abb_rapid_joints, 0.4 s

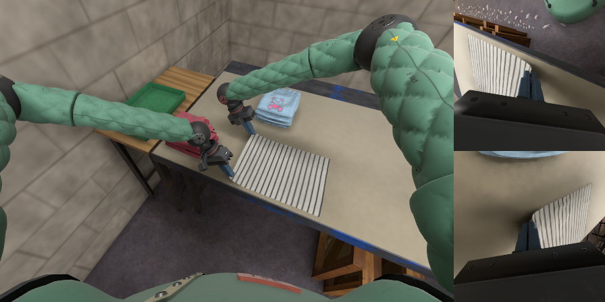R joints 92 16 -126 84 96 -91 -90, 768 -113 859, -24 -53 -81, -34 -74 59, 1. L joints 82 38 -114 117 96 -39 43, 546 -12 860, -24 -53 -81, 34 74 -59, 2. Torso joints 769. Base. Head 0 52. Camera 142 2 1521, 61 0 -79, 0 -100 0
T_ROB_R: MoveAbsJ [92.2,15.9,-125.9,83.7,96.3,-90.8,-90.0], vmax, fine, tool0;
T_ROB_R: g_MoveTo 1.4;
T_ROB_L: MoveAbsJ [81.6,38.0,-114.3,117.3,96.2,-38.7,43.2], vmax, fine, tool0;
T_ROB_L: g_MoveTo 1.7;
Set_torso [769.2];
Set_base [0.0,0.0,0.0];
Set_head [0.0,51.5];

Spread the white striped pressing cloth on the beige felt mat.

T_ROB_R: MoveAbsJ [93.5,16.9,-126.1,85.4,96.6,-88.8,-89.8], vmax, fine, tool0;
T_ROB_R: g_MoveTo 0.0;
T_ROB_L: MoveAbsJ [83.0,37.4,-114.8,118.2,94.2,-39.3,46.3], vmax, fine, tool0;
T_ROB_L: g_MoveTo 0.0;
Set_torso [767.1];
Set_base [0.1,0.0,0.0];
